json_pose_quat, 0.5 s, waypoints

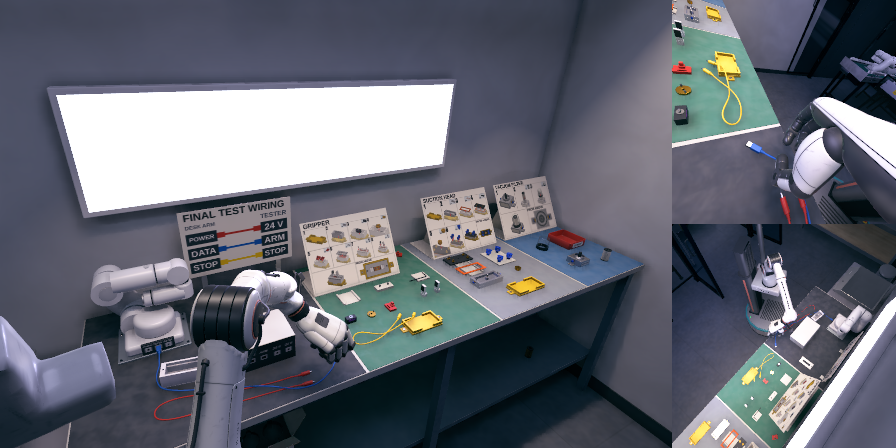R 315 -566 68, 9 -18 -98, -91 -42 -1, 8, tips 24 46 154, 25 87 156, 9 61 105, -14 57 94, -30 55 84. Base. Camera -276 101 921, 60 -68 -42, -75 -67 2
{"arm": {"position": [0.315, -0.566, 0.068], "rotation": [0.052, 0.838, -0.535, 0.090], "gripper": 0.008, "thumb": [0.024, 0.046, 0.154], "index": [0.025, 0.087, 0.156], "middle": [0.009, 0.061, 0.105], "ring": [-0.014, 0.057, 0.094], "little": [-0.030, 0.055, 0.084]}, "base": [0.000, 0.000, 0.000]}

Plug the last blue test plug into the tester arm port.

{"arm": {"position": [0.307, -0.585, 0.045], "rotation": [0.059, 0.829, -0.549, 0.087], "thumb": [0.024, 0.045, 0.154], "index": [0.025, 0.087, 0.157], "middle": [0.009, 0.062, 0.104]}}
